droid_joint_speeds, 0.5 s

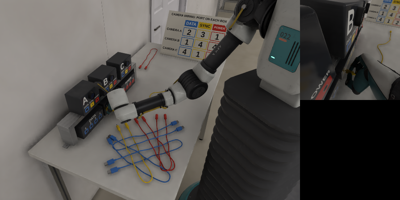R joints 22 14 61 -28 -91 148, 446 -491 18, 36 -32 -88, -78 -62 -9, 0, tips 18 36 106, 18 57 108, 6 45 63, -10 43 56, -22 42 51. Torso joints 452. Base. Camera 676 308 722, -38 -69 -62, -87 48 1

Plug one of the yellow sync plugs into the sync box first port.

[0.03, 0.01, -0.04, 0.01, 0.02, -0.01, 1.00, 0.000, 0.000, 0.000, 0.000, 0.000, 0.000, 0.000, 0.000, 0.000, 0.000, 0.000, 0.000, 0.000, 0.000, 0.000, 0.000, 0.000, 0.000, 0.000]
